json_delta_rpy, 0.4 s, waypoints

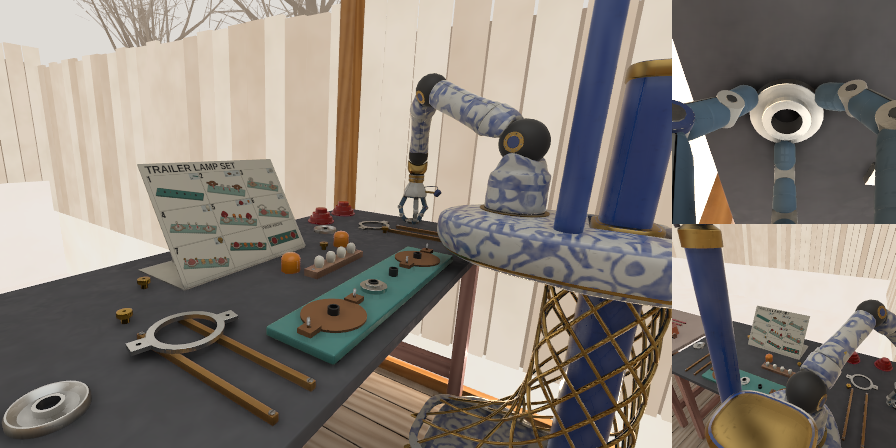R 454 -349 14, 0 -1 -100, 51 86 0, 48, tips 0 -30 146, 29 17 146, -28 17 146. Base. Camera -49 994 319, 53 -82 -23, -83 -55 3

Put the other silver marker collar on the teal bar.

{"arm": {"position": {"x": -8.1, "y": 30.6, "z": 30.0}, "rotation": {"roll": -0.2, "pitch": 0.1, "yaw": 0.0}, "grip": 0.23, "thumb": {"thumb_x": 0.0, "thumb_y": 8.4, "thumb_z": -2.4}, "index": {"index_x": -8.7, "index_y": -4.8, "index_z": -2.2}, "middle": {"middle_x": 10.6, "middle_y": -7.9, "middle_z": -3.2}}, "base": {"forward": 0.6, "left": -0.5, "turn_left": 0.0}}
